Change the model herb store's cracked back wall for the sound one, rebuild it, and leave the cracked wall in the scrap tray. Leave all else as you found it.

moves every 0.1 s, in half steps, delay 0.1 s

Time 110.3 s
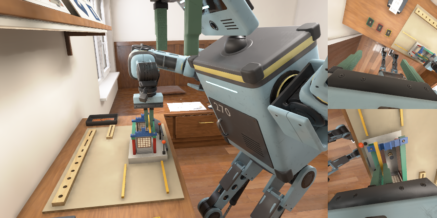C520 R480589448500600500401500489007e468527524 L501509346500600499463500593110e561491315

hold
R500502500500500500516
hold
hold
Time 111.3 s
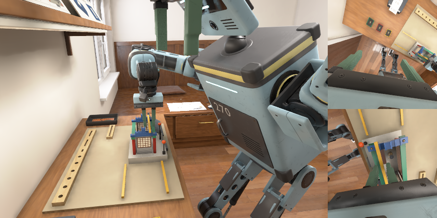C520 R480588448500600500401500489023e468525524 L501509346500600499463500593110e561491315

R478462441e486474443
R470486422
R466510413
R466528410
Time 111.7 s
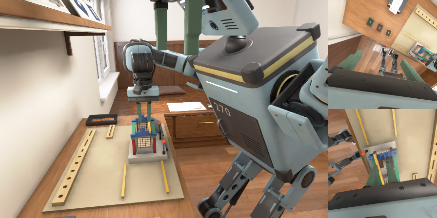C520 R476580437500600500401500489023e466521513 L501509346500600499463500593110e561491315

R467538412
R468546416
R469552420
R472558423e498530418
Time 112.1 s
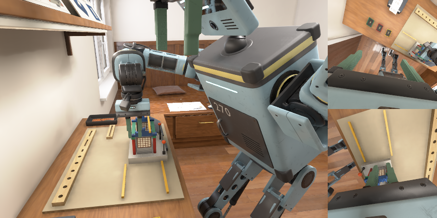C520 R469588418500600500401500489023e462525493 L501509346500600499463501593110e561491315

R472564428e501534426
R476572435e503544432
R480574447e505548444
R486564468e505536464
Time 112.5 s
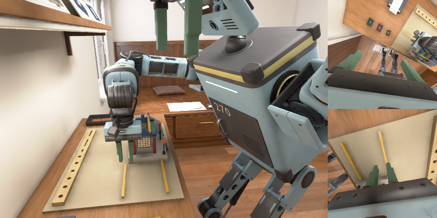C520 R463602401500600500401500489023e462533477 L501509346500600499463501593110e561491315

R493550485498498501500
R498532494
R500520500
R498508501
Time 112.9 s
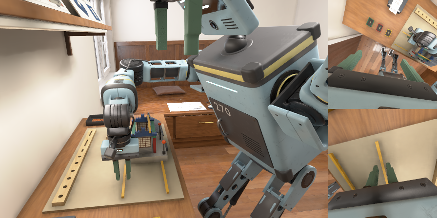C520 R461613397500600500401500488023e463539471 L501509346500600499463501593110e562491315

hold
hold
hold
R500510500
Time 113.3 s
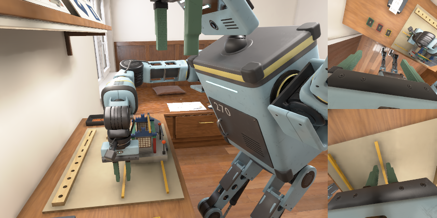C520 R461614397500600500401500488023e463540471 L501509346500600499463500593110e562491315

R500518500500500500493
R500520500
R500516500
R500510500
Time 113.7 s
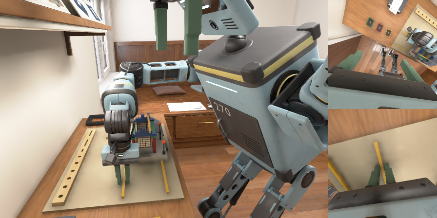C520 R461617397500600500401500489016e463542471 L501509346500600499463500593110e562491315

hold
hold
R500500500500500500484
hold
hold
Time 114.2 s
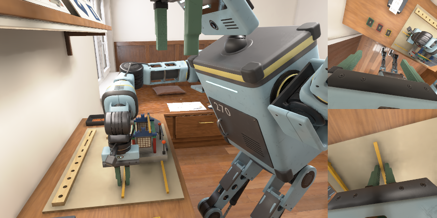C520 R461618397500600500401500489016e463542471 L501509346500600499463500593110e562491315

hold
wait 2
R501478502
R501452504
R500426510
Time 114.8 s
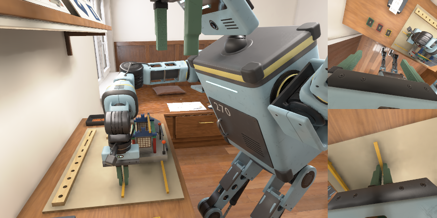C520 R461616397500600500401500489007e463541471 L501509346500600499463500593110e562491315

R502410519
R503408530
R506412544
R508422557
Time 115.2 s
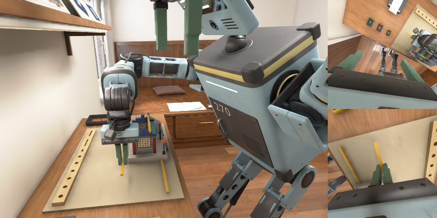C520 R462598401500600500401499488007e462532477 L501509346500600499463500593110e562491315

R511434570502498499500e502458569
R512448581e505464579
R513460589
R513474593
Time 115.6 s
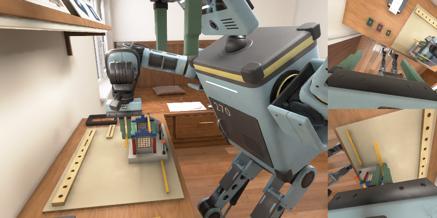C520 R464583416500600500401500487007e463523493 L501509346500600499463500593110e561491315

R515486595
R515500595
R513510589
R510520566
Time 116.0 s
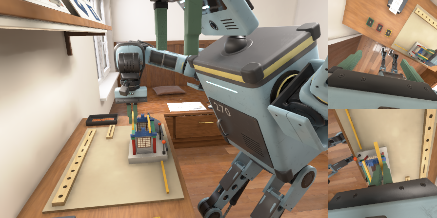C520 R467580437500600500401500487007e466522514 L501509346500600499463500593110e561491315

R508526540e512510539
R503524518
R499516506
R500510500
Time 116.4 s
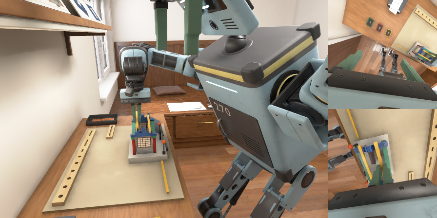C520 R469584447500600500401500487007e468525524 L501509346500600499463500593110e562491315

R499506498
R499504498
R500504500
hold
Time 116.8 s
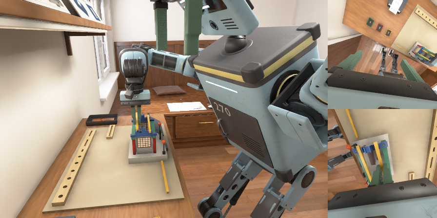C520 R468586447500600500401500487007e468526524 L501509346500600499463500593110e561491315

R500500500
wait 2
R500506500500502500500
R500512500500504500500
R500516500
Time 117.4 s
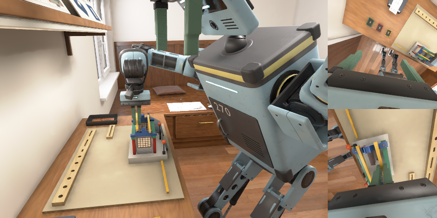C520 R468587447500600500401500488007e468526524 L501509346500600499463500593110e561491315

R502514499
hold
R500502500
hold
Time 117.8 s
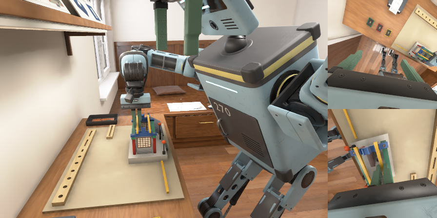C520 R469589447500600500401500489007e468527523 L501509346500600499463500593110e561491315

hold
R500502500500500500516
hold
hold
hold
